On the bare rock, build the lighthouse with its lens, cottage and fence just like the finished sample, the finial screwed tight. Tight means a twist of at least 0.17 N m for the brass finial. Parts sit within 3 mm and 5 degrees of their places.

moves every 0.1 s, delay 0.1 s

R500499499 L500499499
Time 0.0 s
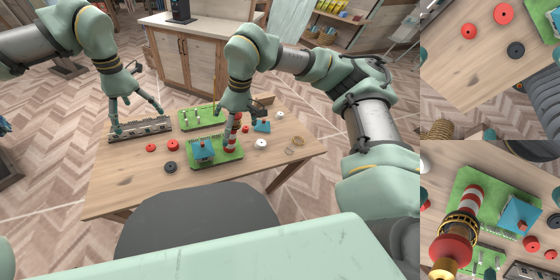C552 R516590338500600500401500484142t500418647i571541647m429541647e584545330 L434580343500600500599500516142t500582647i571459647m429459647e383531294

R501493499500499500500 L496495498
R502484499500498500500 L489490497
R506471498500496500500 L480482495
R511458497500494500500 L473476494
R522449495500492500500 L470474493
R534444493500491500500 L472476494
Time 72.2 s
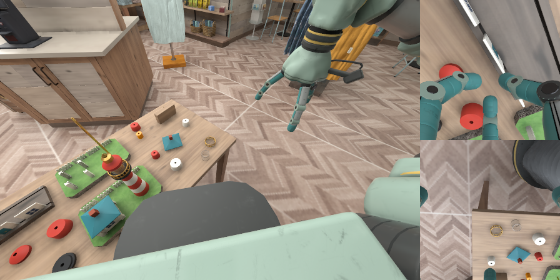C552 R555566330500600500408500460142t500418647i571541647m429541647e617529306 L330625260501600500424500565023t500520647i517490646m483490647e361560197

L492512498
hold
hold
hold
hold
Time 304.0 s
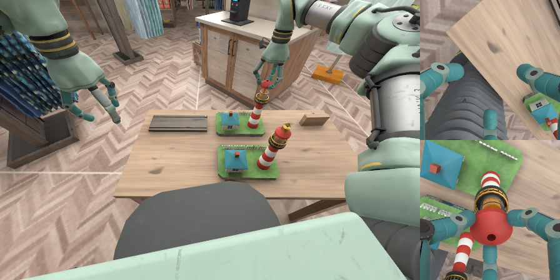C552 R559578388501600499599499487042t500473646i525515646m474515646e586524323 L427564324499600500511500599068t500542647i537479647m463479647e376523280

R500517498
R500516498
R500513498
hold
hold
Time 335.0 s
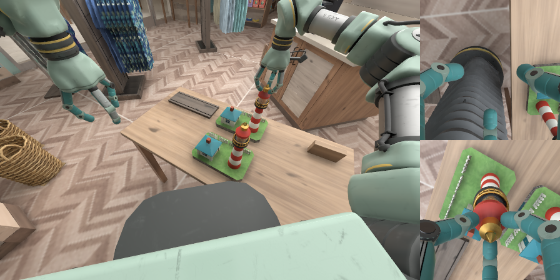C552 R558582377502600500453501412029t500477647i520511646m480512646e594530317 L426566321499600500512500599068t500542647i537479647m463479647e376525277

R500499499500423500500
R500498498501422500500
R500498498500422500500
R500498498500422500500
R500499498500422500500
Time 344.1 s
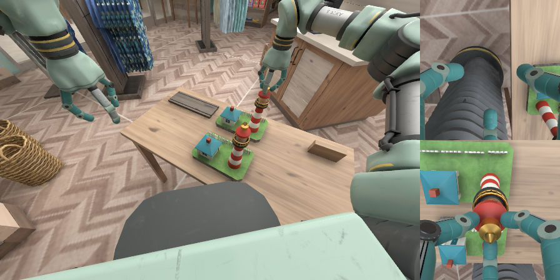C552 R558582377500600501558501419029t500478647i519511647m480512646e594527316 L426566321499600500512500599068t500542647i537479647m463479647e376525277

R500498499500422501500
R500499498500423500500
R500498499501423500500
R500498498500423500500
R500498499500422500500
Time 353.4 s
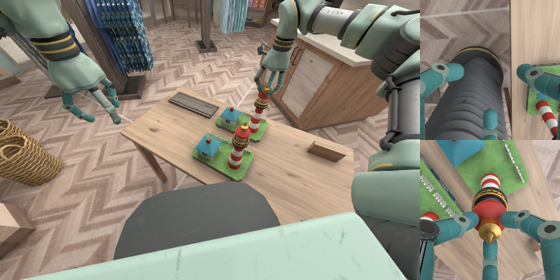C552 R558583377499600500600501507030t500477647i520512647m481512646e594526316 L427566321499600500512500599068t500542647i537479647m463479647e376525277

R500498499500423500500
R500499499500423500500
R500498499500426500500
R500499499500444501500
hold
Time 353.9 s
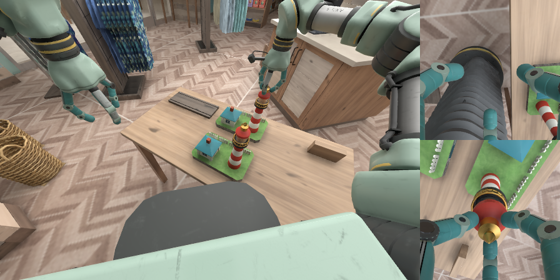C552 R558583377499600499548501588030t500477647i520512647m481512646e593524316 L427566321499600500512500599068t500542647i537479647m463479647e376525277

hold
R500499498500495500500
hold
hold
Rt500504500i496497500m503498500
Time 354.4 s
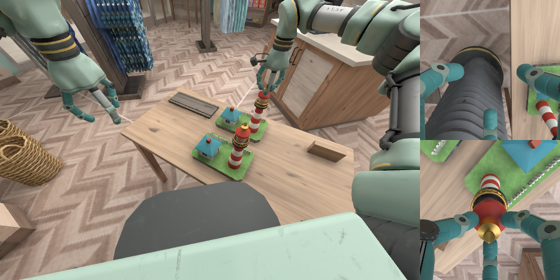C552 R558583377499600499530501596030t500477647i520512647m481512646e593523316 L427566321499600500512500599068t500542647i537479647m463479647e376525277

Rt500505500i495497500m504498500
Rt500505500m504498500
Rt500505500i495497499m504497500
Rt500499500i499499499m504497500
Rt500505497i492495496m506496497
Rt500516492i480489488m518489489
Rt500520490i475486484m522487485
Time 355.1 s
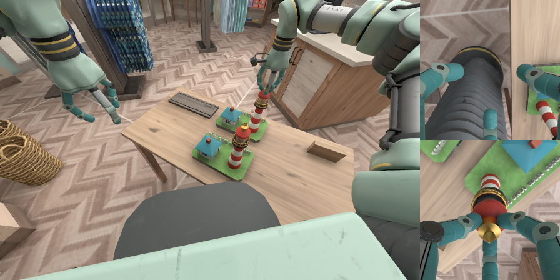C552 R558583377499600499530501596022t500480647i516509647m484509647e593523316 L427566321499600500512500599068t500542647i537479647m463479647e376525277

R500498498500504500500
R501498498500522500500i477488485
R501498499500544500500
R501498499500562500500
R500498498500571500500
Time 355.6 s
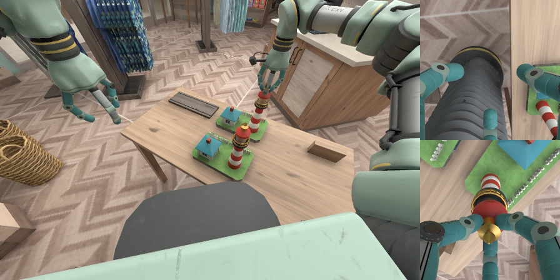C552 R558583377499600499539502592018t500483646i514507646m486509646e593523315 L427566321499600500512500599068t500542647i537479647m463479647e376525277

R500498498501574500500t500519490i475488484m523486484
R500498498500575500500t500522488i473486481m526485481
R500498498500576500500t500524486i470485478m528483478
R500498499500576500500t500525485i469484476m529482476e498509504
R500498499500576500500m529482477
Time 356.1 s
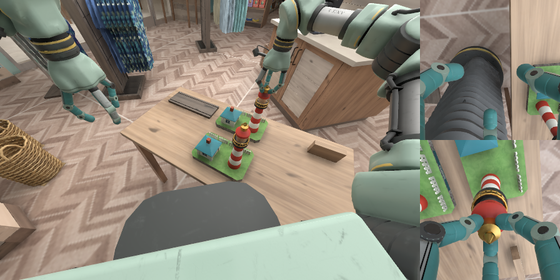C552 R558583377498600500599502516017t500483646i514507646m486509646e594525315 L427566321499600500512500599068t500542647i537479647m463479647e376525277

R500498499500576500500
R500498499500575500500
R500498499500574499500
R500497499500572499500
R499497499500570499500
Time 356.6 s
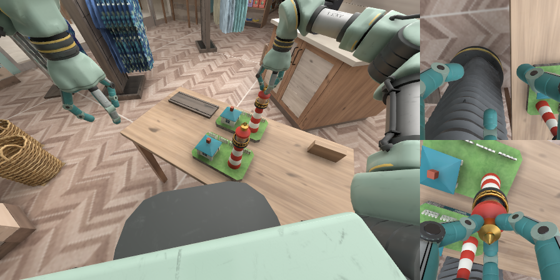C552 R558583377499600501568501426017t500484646i514507646m486509646e595528316 L427566321499600500512500599068t500542647i537479647m463479647e376525277

R499498499500568500500t500524486i468485477m529481476
R500498499501566500500
R500498499501563500500
R500497499501561500500
R500498499500558500500
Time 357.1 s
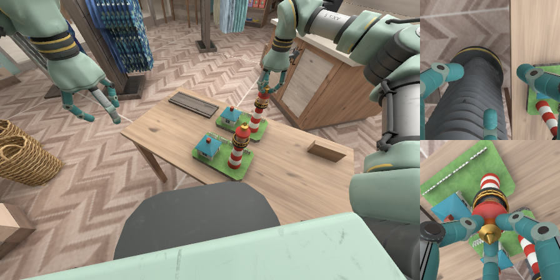C552 R558583377501600501485501401017t500484645i514507646m486510646e595530317 L427566321499600500512500599068t500542647i537479647m463479647e376525277

R500498499500556500500
R500498499500554500500
R499497499500552500500
R500497499500549500500i467486476m528479476
R500498499500547500500
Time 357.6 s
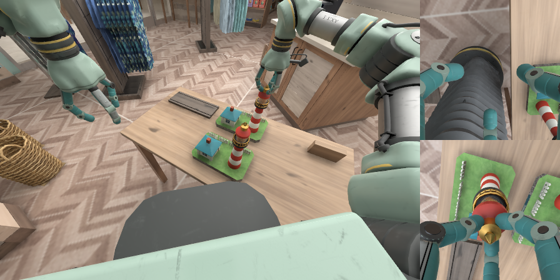C552 R558583377501600500423501436017t500484645i515507646m487510646e594532317 L427566321499600500512500599068t500542647i537479647m463479647e376525277

R500498499500544500500
R500498499500543500500i466488476
R500497500500540500500
R500497500500538500500
R500497499500536499500i465489476m526477476
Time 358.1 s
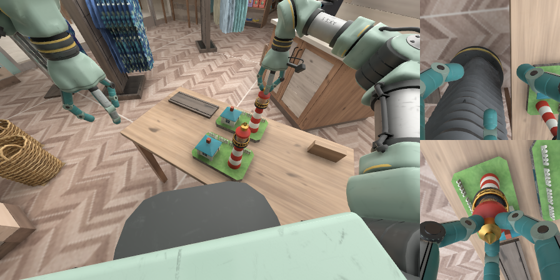C552 R558583377501600499401501489017t500484645i515506646m487511646e594534318 L427566321499600500512500599068t500542647i537479647m463479647e376525277

R500498499501534499500
R500498499501531500500
R500497499501529500500t500523487i464492476m525475477
R500497499500526500500
R500498500500524500500
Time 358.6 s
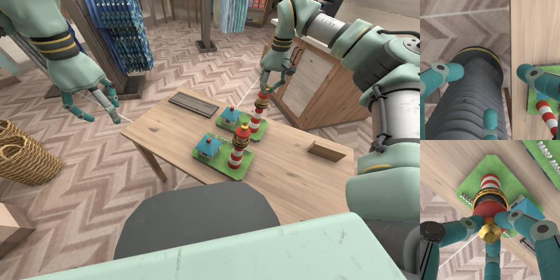C552 R558583377501600499404501529017t500484645i516505646m488511645e594535318 L427566321499600500512500599068t500542647i537479647m463479647e376525277

R500498500500522500500
R500498499501519500500t501523487i463493476m524474477
R500497499501514500500
Rt501523486i462494475m522472476
R500497499500504500500t501524486i467488476m521472477
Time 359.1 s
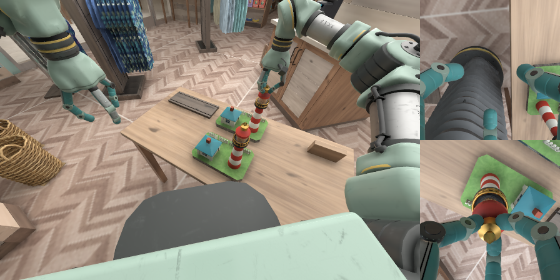C552 R560583382500600499417501556017t500483646i513510646m489512645e596536323 L429566325499600500511500599068t500542647i537479647m463479647e378525281

Rt501524486i469485477
Rt501524486i471483478
hold
R501498499500502500500
R501498499500508500500i472482478m521473477e496506503
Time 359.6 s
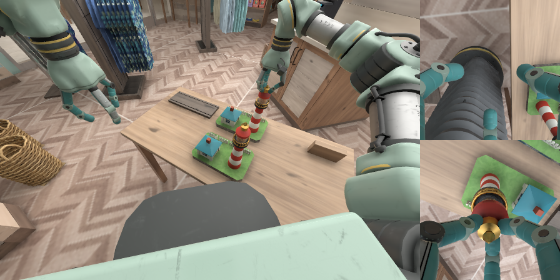C552 R558583377500600498419501559016t500483646i510512646m489510645e594536318 L427566321499600500512500599068t500542647i537479647m463479647e376525277

R501498498501516500500
R501498498501521500500
R501498498501524500500
R501498498500523500500t501525485i473482479m521472477
R501498498500522500500
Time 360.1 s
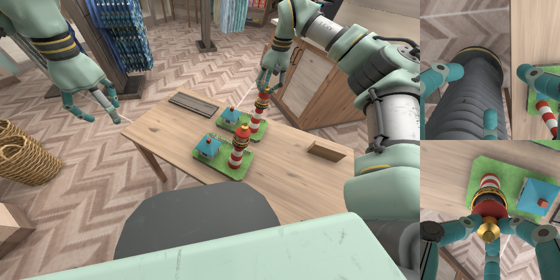C552 R558583377500600499430501571016t500482646i511511646m489510645e594538319 L427566321499600500512500599068t500542647i537479647m463479647e376525277

R501498498500520500500
R501498497500518500500t501526485m519472478
hold
R501498497500508500500
Rt501526485i473483480
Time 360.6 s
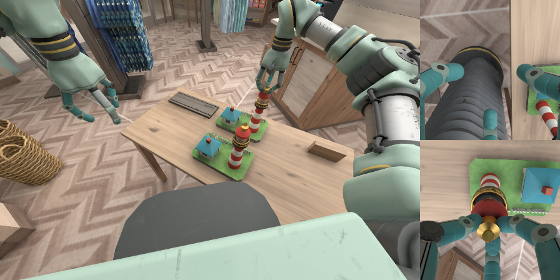C552 R558583377500600498450502586016t500482646i512510646m490510645e594539319 L427566321499600500512500599068t500542647i537479647m463479647e376525277

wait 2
Rt501520489i479486486m517479484
Rt500507497i492495496m506493496
Rt500499500i500501500m499500500
Rt500498500i501501500m498500500
Rt500497500i502501500m497500500
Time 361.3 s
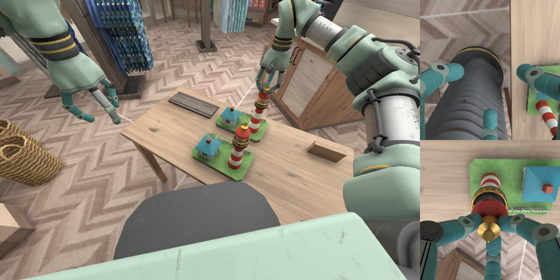C552 R558583377500600498451502587018t500481646i513510646m490511645e594539319 L427566321499600500512500599068t500542647i537479647m463479647e376525277

Rt500496500i503501500m496500500
R500499498t500488500i513505499m486504500
Rt500481500i520509499m475509500
Rt500476500i524511500m473512500
Rt500484500m482509501
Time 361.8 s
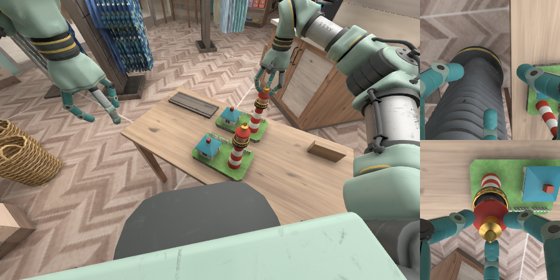C552 R558583377500600498452502588044t500468647i525516646m476516646e594539319 L427566321499600500512500599068t500542647i537479647m463479647e376525277

hold
hold
R500497499t500499500
R500492500
R500484500
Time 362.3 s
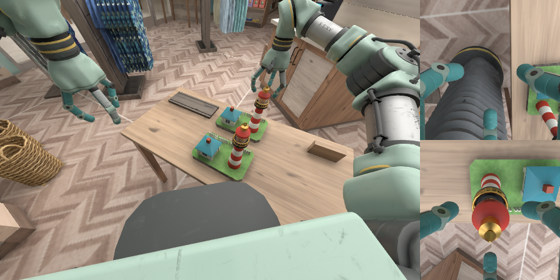C552 R558583377500600498452502588080t500452647i542524647m458524647e594539319 L427566321499600500512500599068t500542647i537479647m463479647e376525277

R500472500
R502464498500499500500
R513465491501494500500
R526473483501488500500
R538488476501482500500
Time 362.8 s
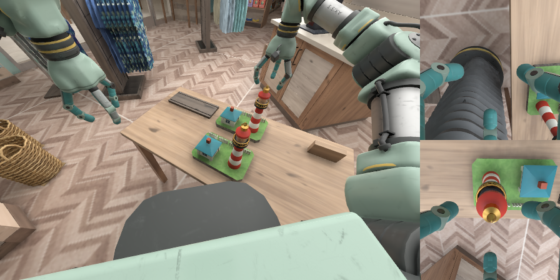C552 R559573377500600499450501586080t500452647i542524647m458524647e592533319 L427566321499600500512500599068t500542647i537479647m463479647e376525277

R544501473500477501500
R546512472500474501500
R545519472500473500500
R543524473500473500500
R541527474500473500500
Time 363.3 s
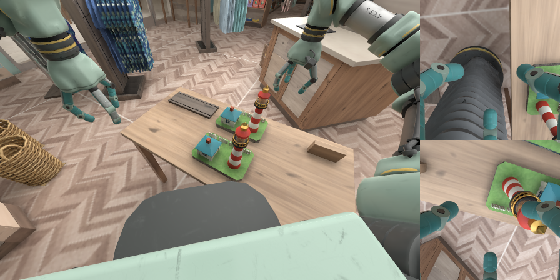C552 R576575367500600500426500567080t500452647i542524647m458524647e607533309 L427566321499600500512500599068t500542647i537479647m463479647e375525277

R538529476500473500500
R534528478500473500500
R529526481500473500500
R524523484500473501500
R519519488500477501500
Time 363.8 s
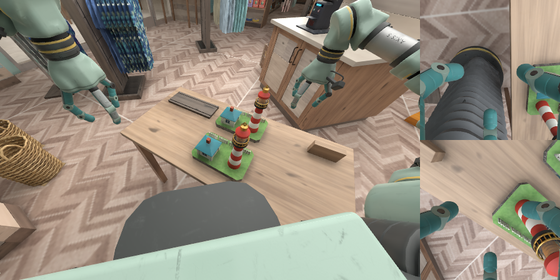C552 R588585360500600500409500540080t500452647i542524647m458524647e620539298 L427566322499600500512500599068t500542647i537479647m463479647e375525277

R514514490500481500500
R508508494501488500500
hold
hold
hold
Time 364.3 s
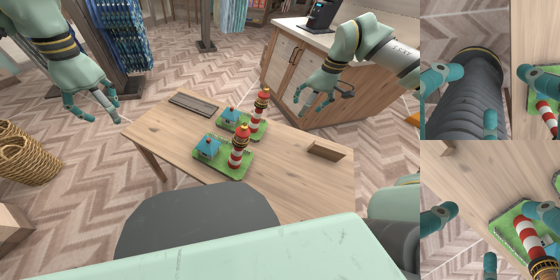C552 R594591357499600500402499517080t500452647i542524647m458524647e624542293 L426566322499600500512500599068t500542647i537479647m463479647e375525277

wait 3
R499498498
hold
hold
R499497499
hold
R499498499
hold
hold
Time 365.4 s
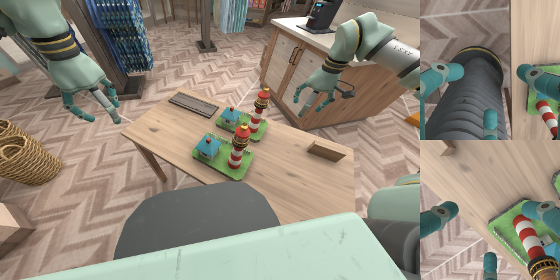C552 R594590357499600500402499517080t500452647i542524647m458524647e624542293 L427566322499600500512500599068t500542647i537479647m463479647e375525277

hold
hold
hold
hold
hold
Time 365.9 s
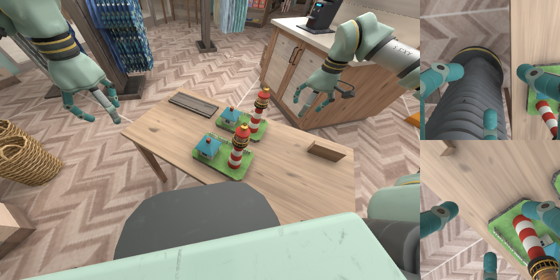C552 R594590357499600500402499517080t500452647i542524647m458524647e624542293 L427566322499600500512500599068t500542647i537479647m463479647e375525277

hold
hold
hold
hold
hold
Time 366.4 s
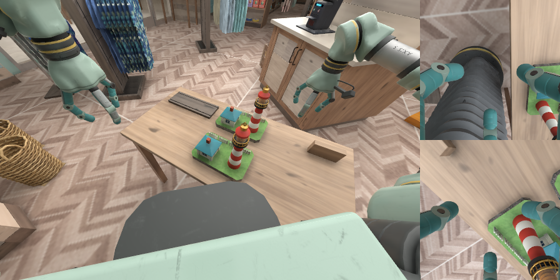C552 R594590357499600500402499517080t500452647i542524647m458524647e624542293 L427566322499600500512500599068t500542647i537479647m463479647e375525277

done
